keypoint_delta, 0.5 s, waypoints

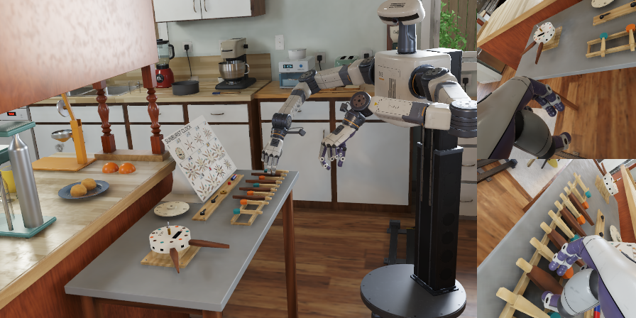R 94 749 2173, -20 98 6, -30 0 -95, 32, tips 15 24 124, 24 70 125, 6 70 125, -10 40 66, -21 40 60. L 278 576 1686, 0 100 0, 96 0 29, 32, tips 15 -24 124, 24 -70 125, 6 -70 125, -10 -40 66, -21 -39 59. Base. Camera 1593, -2 30 95, 100 8 0

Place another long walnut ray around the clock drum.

R500515500500501504497501495t500499500i500500500m500500500r500500500l500500500 L500500500505500501496500499t500500500i500501500m500501500r500500500l499500500 B500500500
